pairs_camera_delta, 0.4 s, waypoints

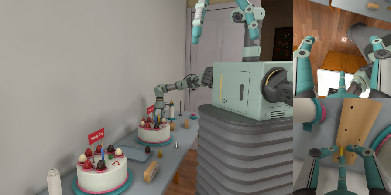R 108 172 1554, 2 98 18, -58 16 -80, 27, tips 0 -21 147, 19 10 146, -18 11 147. L 155 -143 437, 2 98 18, -30 -17 94, 142, tips 0 82 147, 71 -41 147, -71 -41 147. Base. Camera 522, -2 -98 -18

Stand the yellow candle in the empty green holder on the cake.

R: position x=-1 y=+2 z=+0 rotation rx=+0.2 ry=+0.0 rz=-0.1 grip=-5 thumb thumb_x=+0 thumb_y=+4 thumb_z=+0 index index_x=-3 index_y=-1 index_z=+0 middle middle_x=+4 middle_y=-3 middle_z=-1 | L: position x=+0 y=+0 z=+0 rotation rx=+0.1 ry=+0.0 rz=+0.0 | base forward=+0 left=+0 turn_left=+0.0
